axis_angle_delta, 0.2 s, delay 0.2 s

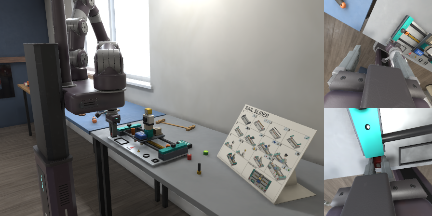R 262 215 34, 1 0 -100, 0 -100 0, 19. L 303 352 351, 0 0 -100, 34 -94 0, 85. Base. Camera -410 -1140 567, 59 77 -24, 79 -61 -1

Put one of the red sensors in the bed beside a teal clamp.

right position: -0.1 0.0 -0.1; rotation: 0.13 -0.93 0.33 0.1; gripper: 0.0
left position: 0.0 0.0 0.0; rotation: 0.49 0.87 0.00 0.1
base: 0.0 0.0 0.0
